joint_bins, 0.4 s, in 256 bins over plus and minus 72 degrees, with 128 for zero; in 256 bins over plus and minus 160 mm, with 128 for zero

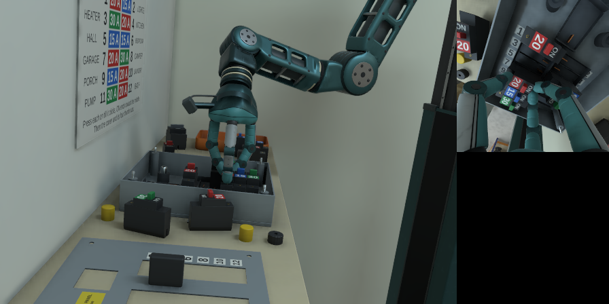R joints -11 16 88 39 -88 116, 471 151 71, -1 4 -100, -18 -98 -4, 27, tips 0 -47 154, 8 5 152, -8 5 152. Torso joints 800. Base. Camera 605 980 300, -15 -96 -23, -99 13 10

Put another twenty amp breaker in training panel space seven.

128 127 137 128 122 133 23 128 128 128 128 128 128 128 128 128 128 128 128 128
